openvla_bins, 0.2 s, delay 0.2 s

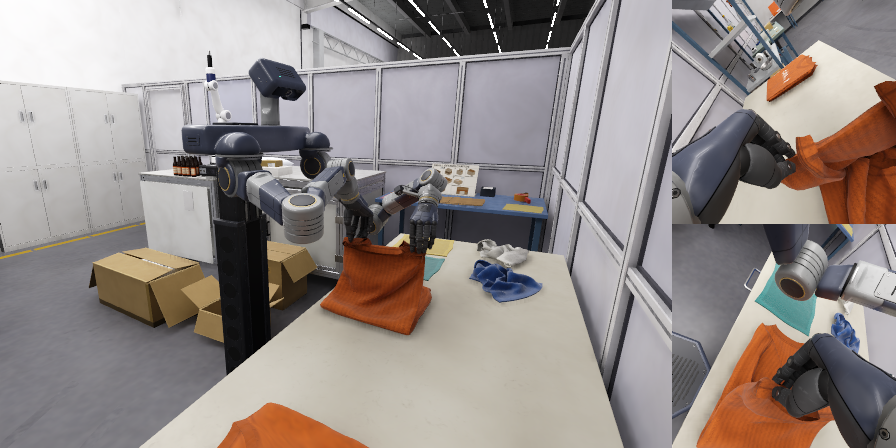R 56 43 1162, -8 99 10, 62 -3 78, 0, tips 14 32 124, 21 47 124, 2 47 126, -13 47 122, -28 49 109. L 234 71 1059, -10 99 7, 37 -3 93, 0, tips 14 -34 125, 21 -50 126, 2 -49 126, -13 -48 122, -27 -49 110. Base. Camera 1346, 1 -97 -25

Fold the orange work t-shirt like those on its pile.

135 139 144 120 129 132 0 128 128 128 128 128 128 128 128 128 128 128 128 128 128 128 135 139 145 119 127 132 0 128 128 128 128 128 128 128 128 128 128 128 128 128 128 128 128 128 128
